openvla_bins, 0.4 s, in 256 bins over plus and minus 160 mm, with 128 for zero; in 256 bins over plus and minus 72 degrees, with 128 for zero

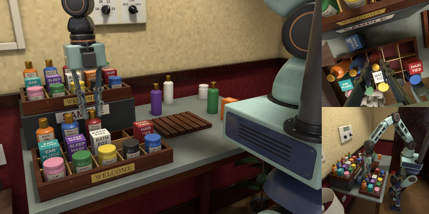R -195 7 756, 2 94 34, 88 -18 44, 26. Base. Camera 1192, -2 -94 -33

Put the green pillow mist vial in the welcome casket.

129 101 119 128 127 128 49 128 128 128
